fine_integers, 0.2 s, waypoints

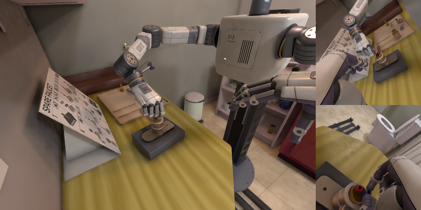R 585 14 978, -1 10 -100, -21 97 10, 1, tips 18 35 106, 19 56 108, 7 45 62, -10 43 56, -22 42 50. L 480 310 1117, 8 -30 -95, -24 92 -31, 96, tips 15 12 123, 21 -106 124, 4 -106 125, -13 -107 122, -28 -104 102. Base. Camera 781 407 1314, -40 -74 -54, -86 51 -6
58517,1423,97828,-3320,31187,1566,94,1799,3478,10585,1852,5611,10777,669,4532,6233,-997,4282,5577,-2197,4193,5048,47983,30984,111743,-3960,30345,-4857,9600,1508,1200,12309,2108,-10567,12423,399,-10621,12529,-1253,-10688,12155,-2813,-10439,10221,0,0,0

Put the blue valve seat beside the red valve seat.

58513,1391,97725,-3323,31243,1269,0,1811,4107,10344,1952,4855,10361,671,4535,6225,-1009,4305,5568,-2160,4195,5038,47996,30965,111746,-3960,30347,-4855,9600,1508,1197,12309,2108,-10567,12423,399,-10621,12529,-1253,-10688,12155,-2813,-10439,10221,0,-1,0
